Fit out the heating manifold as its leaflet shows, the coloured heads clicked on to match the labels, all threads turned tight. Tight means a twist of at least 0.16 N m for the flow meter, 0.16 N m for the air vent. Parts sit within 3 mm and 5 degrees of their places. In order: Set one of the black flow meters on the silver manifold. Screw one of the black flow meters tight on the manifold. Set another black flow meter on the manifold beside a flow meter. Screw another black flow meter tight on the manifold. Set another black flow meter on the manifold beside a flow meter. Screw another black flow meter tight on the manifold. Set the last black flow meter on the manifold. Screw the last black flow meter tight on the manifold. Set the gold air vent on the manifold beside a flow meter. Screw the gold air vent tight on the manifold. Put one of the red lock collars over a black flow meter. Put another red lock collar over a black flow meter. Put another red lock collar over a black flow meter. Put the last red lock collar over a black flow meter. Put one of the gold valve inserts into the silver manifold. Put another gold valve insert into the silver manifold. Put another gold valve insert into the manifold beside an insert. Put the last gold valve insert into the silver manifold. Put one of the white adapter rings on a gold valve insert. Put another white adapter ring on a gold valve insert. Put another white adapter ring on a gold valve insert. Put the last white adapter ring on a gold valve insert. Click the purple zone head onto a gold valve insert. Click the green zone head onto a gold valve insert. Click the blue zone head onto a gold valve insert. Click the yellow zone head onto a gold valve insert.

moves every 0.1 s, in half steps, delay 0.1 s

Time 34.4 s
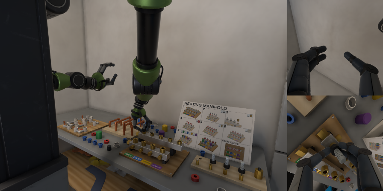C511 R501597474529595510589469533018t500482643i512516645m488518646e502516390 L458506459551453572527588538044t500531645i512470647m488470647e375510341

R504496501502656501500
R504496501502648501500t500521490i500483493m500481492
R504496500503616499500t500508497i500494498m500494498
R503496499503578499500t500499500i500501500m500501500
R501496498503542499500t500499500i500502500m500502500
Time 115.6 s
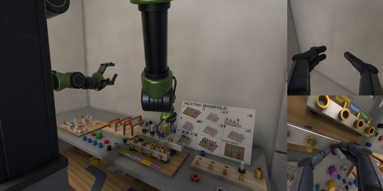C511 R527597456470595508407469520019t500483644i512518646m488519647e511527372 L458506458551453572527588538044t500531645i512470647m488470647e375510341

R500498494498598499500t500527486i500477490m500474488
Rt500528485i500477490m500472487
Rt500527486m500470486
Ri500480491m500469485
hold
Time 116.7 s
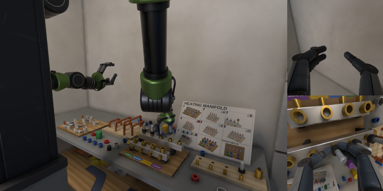C511 R527597455477595519426470560019t500483643i512516646m488522648e511527371 L457506458551453572527588538044t500531645i512470647m488470647e375511341

Rt500496500i500503500m500503500
Rt500491501i500507500m500504499
R501494503t500493502i500507500m500503499
R499478502t500495502i500507500m500501499
R501458498t500498501i500503500
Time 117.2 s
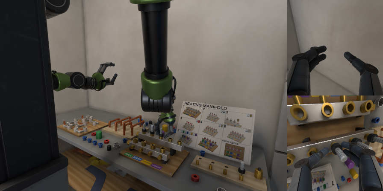C511 R527597456476595519425469559031t500476644i512524646m488526647e511527371 L458506459551453572527588538044t500531645i512470647m488470647e375511341

R506434496500498500500t500499500i500500501
R515420488500496500500t500501500i500497500m500498500
R539420476499490497500t500506499i500496499m500495499
R564430460500482496500t500501500i500497500m500498500
R590450446498474493500t500508498i500493499m500494499
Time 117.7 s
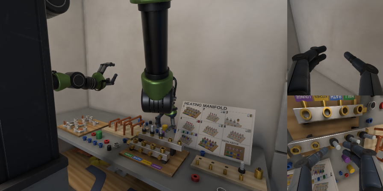C511 R530586455476595519424469557034t500475645i512526646m488525646e511528370 L458506459551453572527588538044t500531645i512470647m488470647e375511341

R609468436498470493500t500498501i500500501m500501501
R622488430497466490500
R625502427498462489500
R628512426497460486500i500501500m500501500
R626518425497458486500
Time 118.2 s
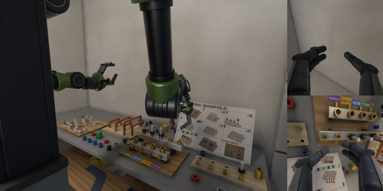C511 R550580444477596514413474541032t500475646i512524647m488524647e516530363 L458506459551453572527588538044t500531645i512470647m488470647e375511341

R625524427497456486500
R623528428499456487500
R623534428499456487500
R621536428499456487500
R621540428499458487500
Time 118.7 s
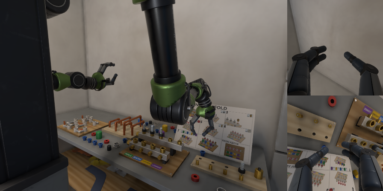C511 R574585430482598506403481515032t500475646i512524647m488524647e520531357 L458506458551453572527588538044t500531645i512470647m488470647e375511341

R620542429499458487500
R620544429499460487500
R619546431499462487500
R615550432499466487500
R607552437500470489500
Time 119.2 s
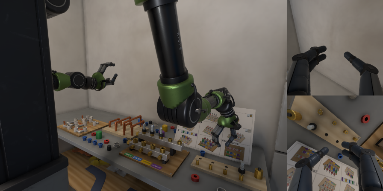C511 R598593417489599500401489487033t500475646i512524647m488524647e526531353 L458506458551453572527588538044t500531645i512470647m488470647e375511341

R588548447499476491500
R566540460501482492500
R539526474
R520514486501494496500
hold
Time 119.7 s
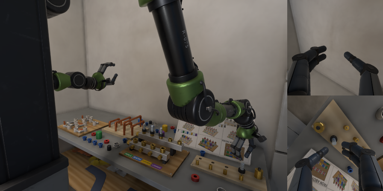C511 R615602407494600498404494472033t500475646i512524647m488524647e533529353 L458506458551453572527588538044t500531645i512470647m488470647e375511341

hold
hold
R498498499
R498502499
R494522498
R493546497
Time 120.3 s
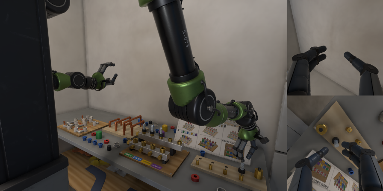C511 R616603406495600499405495471033t500475646i512524647m488524647e533529352 L458506458551453572527588538044t500531645i512470647m488470647e375511341

R491566497
R494574498t500505500i500496500m500495500
R496566499i500495500
R498550499t500506500i500495500m500495500
R496530499t500505500i500495500m500495500
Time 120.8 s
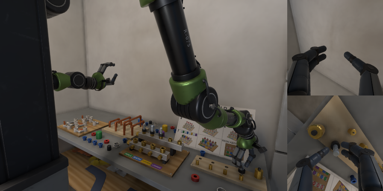C511 R615614406495600499405494471027t500478646i512522647m488521647e536528354 L458506458551453572527588538044t500531645i512470647m488470647e375511341

Rt500504499i500497499m500497499
Rt500515494i500489496m500488496
Rt500525487i500480492m500480491
R496502499498500499500t500526486i500479491m500479491
hold
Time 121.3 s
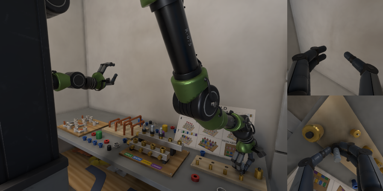C511 R615618406495600499405495471018t500483645i512518646m488518646e537527355 L458506458551453572527588538044t500531645i512470647m488470647e375511341

Rt500527486i500477490m500477490
Rt500528485i500475489m500476489
R497498497m500475489
R499482497
R496462500
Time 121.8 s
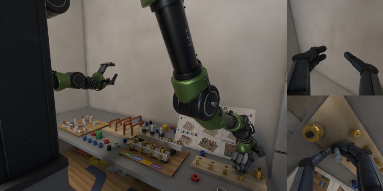C511 R615618406495600498405495471017t500484644i512518646m488517646e537527355 L458506458551453572527588538044t500531645i512470647m488470647e375511341

R483446506500498500500
R464438516500494500500
R434436533500486500500
R408432551500478500500
R387434563500470500500
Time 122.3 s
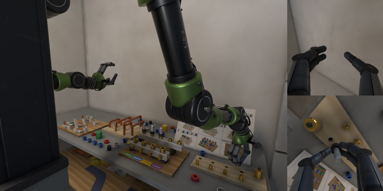C511 R611609408495600498405495468017t500484644i512518646m488517646e531530353 L458506458551453572527588538044t500531645i512470647m488470647e375510341

R377438567499464502500
R370446569499460502500
R369450571499458502500
R367454572499456502500
R367456572501456503500
